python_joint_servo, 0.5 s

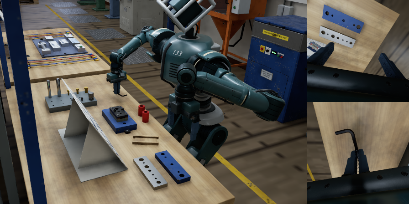R joints 97 106 -120 134 -108 75 -75, 238 -402 43, 0 0 -100, 97 26 0, 6. L joints 115 96 -93 127 -79 109 -137, 287 401 239, 0 0 -100, -18 98 0, 110. Torso joints 379. Base. Camera 821 1222 809, -41 -80 -43, -90 44 4
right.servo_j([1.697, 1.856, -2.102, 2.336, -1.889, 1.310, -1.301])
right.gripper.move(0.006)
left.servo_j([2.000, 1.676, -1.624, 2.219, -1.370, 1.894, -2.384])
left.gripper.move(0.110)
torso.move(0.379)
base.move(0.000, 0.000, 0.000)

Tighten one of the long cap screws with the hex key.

right.servo_j([1.697, 1.856, -2.101, 2.338, -1.889, 1.311, -1.300])
right.gripper.move(0.000)
left.servo_j([2.001, 1.678, -1.624, 2.220, -1.371, 1.894, -2.386])
base.move(0.013, -0.049, 0.000)
